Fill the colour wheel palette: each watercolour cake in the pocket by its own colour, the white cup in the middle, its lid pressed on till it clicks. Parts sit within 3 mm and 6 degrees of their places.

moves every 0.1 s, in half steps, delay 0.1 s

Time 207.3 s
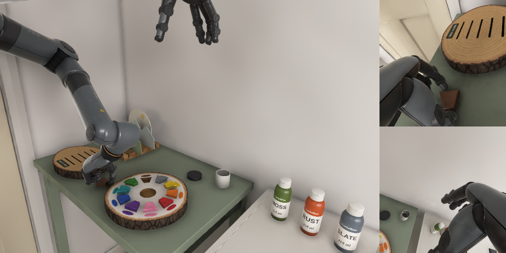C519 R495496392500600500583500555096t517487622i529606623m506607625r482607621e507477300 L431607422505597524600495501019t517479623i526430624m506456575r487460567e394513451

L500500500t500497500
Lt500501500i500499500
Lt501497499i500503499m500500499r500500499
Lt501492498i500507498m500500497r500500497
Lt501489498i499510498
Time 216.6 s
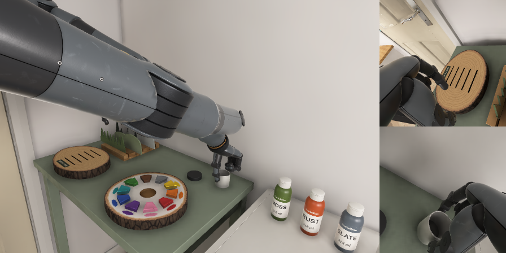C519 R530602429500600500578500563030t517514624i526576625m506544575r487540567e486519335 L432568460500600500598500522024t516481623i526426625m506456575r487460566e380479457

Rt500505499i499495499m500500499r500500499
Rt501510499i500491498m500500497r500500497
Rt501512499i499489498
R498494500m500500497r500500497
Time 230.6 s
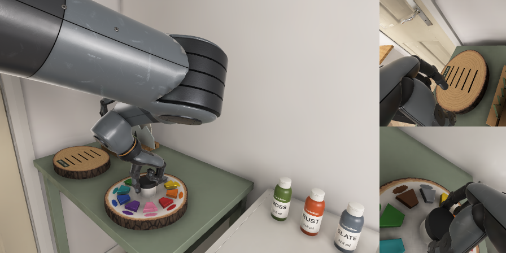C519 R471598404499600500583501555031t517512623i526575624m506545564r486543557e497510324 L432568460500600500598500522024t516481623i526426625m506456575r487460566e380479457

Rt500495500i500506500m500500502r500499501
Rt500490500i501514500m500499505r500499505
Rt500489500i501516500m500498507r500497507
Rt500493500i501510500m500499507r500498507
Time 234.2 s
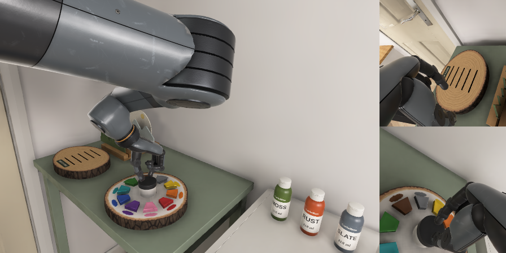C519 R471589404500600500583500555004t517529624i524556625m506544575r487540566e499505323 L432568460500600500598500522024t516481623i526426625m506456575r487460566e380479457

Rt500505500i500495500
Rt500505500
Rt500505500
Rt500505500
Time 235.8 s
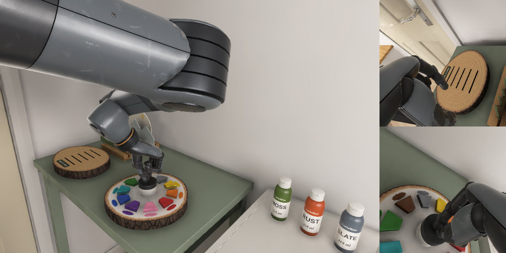C519 R470591404499600500583500555000t514542622i524548624m506544568r487540559e498507324 L432568460500600500598500522024t516481623i526426625m506456575r487460566e380479457

Rm500500497r500501498
hold
Rm500501498r500501499
R505518497r500501499
R505506497r500501499e501508494
R505488497t505515494
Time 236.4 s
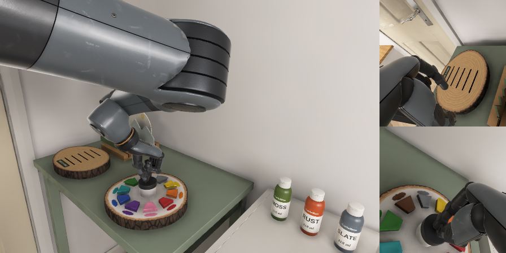C519 R470591404499600500583500555000t514542622i524548624m506545564r487542557e498507323 L432568460500600500598500522024t516481623i526426625m506456575r487460566e380479457

R505454497t504508497i500492496m500500502r500500502
R505418495t503502500i500499499m500499507r500498506
R516404480t502491501i501511501m500500508r500499507
R530402462t502496501i501506501m500500506r500500507
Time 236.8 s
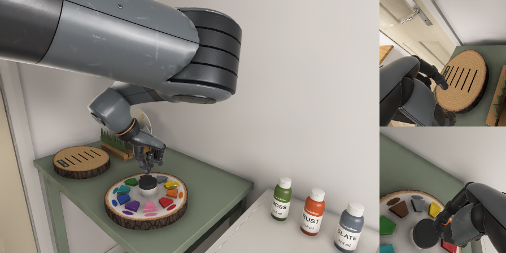C519 R472579403500600500583500555000t515541623i524550624m506544568r487541560e502499319 L432568460500600500598500522024t516481623i526426625m506456575r487460566e380479457

R543416448500500500500t501492501i501510501m500500505r500500505
R551434440t500497500i500503500r500499503
R548452443t500493500i501507500
R537468456t500489500i501511500
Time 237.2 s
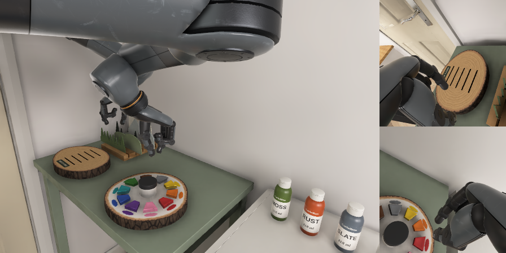C519 R481563392500600500583500555002t517533624i525559625m506544575r487540567e507487303 L432568460500600500598500522024t516481623i526426625m506456575r487460566e380479457

R519484477t500485500i501515500
Rt500483500i501517500
Rt500482500i501517500
Rt500482500i501517500
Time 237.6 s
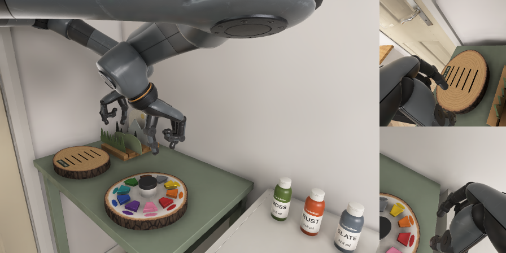C519 R485560387500600500583500555028t517516624i526577625m506544575r487540567e508485299 L432568460500600500598500522024t516481623i526426625m506456575r487460566e380479457

Rt500482500i501517500
Rt500482499i501517499
Rt500486498i501514498
hold
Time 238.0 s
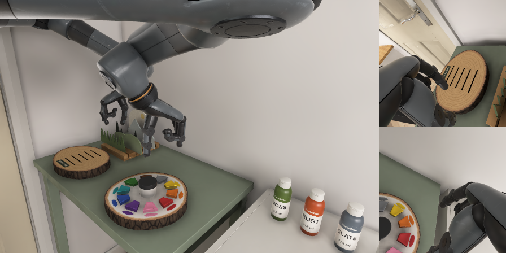C519 R485560387500600500583500555063t516492623i528600625m506544575r487540567e508485299 L432568460500600500598500522024t516481623i526426625m506456575r487460566e380479457

hold
hold
hold
hold
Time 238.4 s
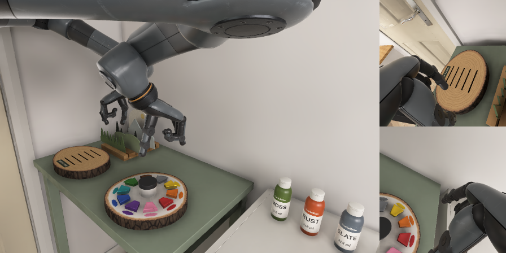C519 R485560387500600500583500555071t516488622i529605624m506544575r487540567e508485299 L432568460500600500598500522024t516481623i526426625m506456575r487460566e380479457

hold
hold
hold
hold
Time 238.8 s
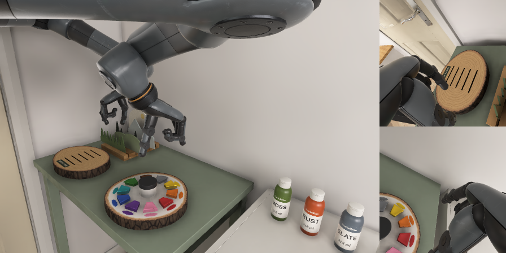C519 R485560387500600500583500555071t516488622i529605624m506544575r487540567e508485299 L432568460500600500598500522024t516481623i526426625m506456575r487460566e380479457

hold
hold
hold
hold
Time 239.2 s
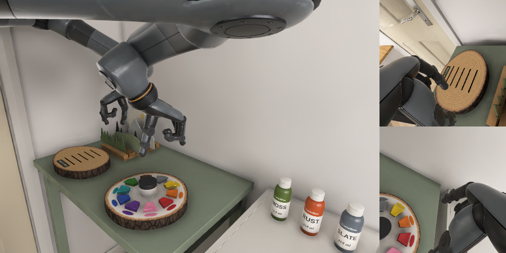C519 R485560387500600500583500555071t516488622i529605624m506544575r487540567e508485299 L432568460500600500598500522024t516481623i526426625m506456575r487460566e380479457

done
